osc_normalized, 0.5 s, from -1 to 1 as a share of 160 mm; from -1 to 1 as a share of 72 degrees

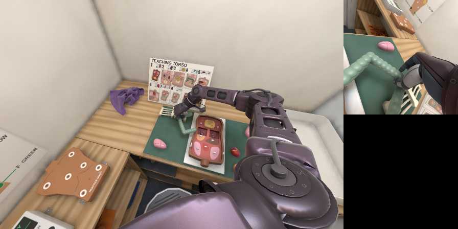R 471 -236 103, 0 0 -100, 15 99 0, 8, tips 13 25 104, 13 53 105, 5 38 53, -8 36 47, -18 35 43. Base. Camera 119 -33 676, 56 -24 -79, -40 -91 0

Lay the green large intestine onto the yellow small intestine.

[-0.177, -0.229, 0.004, -0.002, 0.002, 0.389, 1.00, 0.000, 0.000, 0.000, 0.000, 0.000, 0.000, 0.000, 0.000, 0.000, 0.000, 0.000, 0.000, 0.000, 0.000, 0.000, 0.000, 0.000, 0.000]
